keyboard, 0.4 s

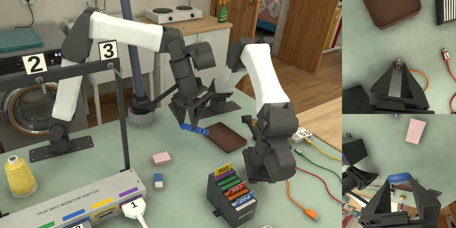R 53 487 686, 30 95 -8, -68 27 68, 50. L 246 591 623, 1 97 23, 100 -2 1, 22. Camera 607, 0 55 84, 100 -1 0

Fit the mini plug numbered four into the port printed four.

R> x10 L> f2 s1 x2
